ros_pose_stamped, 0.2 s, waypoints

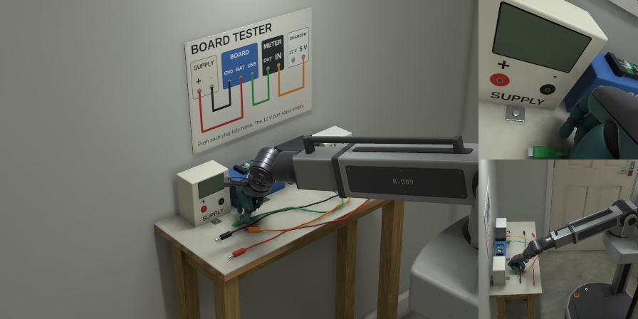R 709 100 16, 7 16 -98, 84 -54 -3, 8, tips 17 28 104, 18 67 105, 6 36 87, -9 31 78, -18 32 70. Base. Camera -550 1185 1041, 67 -58 -46, -67 -74 -4
pose: {position: {x: 0.7088, y: 0.0996, z: 0.0161}, orientation: {x: -0.875, y: -0.476, z: -0.071, w: 0.055}}
gripper: {position: 0.0083}
thumb: {thumb_x: 0.0173, thumb_y: 0.0282, thumb_z: 0.1038}
index: {index_x: 0.0177, index_y: 0.0667, index_z: 0.1053}
middle: {middle_x: 0.0063, middle_y: 0.0364, middle_z: 0.0867}
ring: {ring_x: -0.0088, ring_y: 0.0313, ring_z: 0.0780}
little: {little_x: -0.0184, little_y: 0.0320, little_z: 0.0701}
base: {forward: 0.0000, left: 0.0000, turn_left: 0.000}

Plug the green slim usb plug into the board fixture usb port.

pose: {position: {x: 0.7090, y: 0.0999, z: 0.0161}, orientation: {x: -0.863, y: -0.497, z: -0.070, w: 0.057}}
gripper: {position: 0.0084}
thumb: {thumb_x: 0.0172, thumb_y: 0.0280, thumb_z: 0.1039}
index: {index_x: 0.0174, index_y: 0.0671, index_z: 0.1051}
middle: {middle_x: 0.0063, middle_y: 0.0360, middle_z: 0.0864}
ring: {ring_x: -0.0089, ring_y: 0.0313, ring_z: 0.0775}
little: {little_x: -0.0174, little_y: 0.0323, little_z: 0.0698}
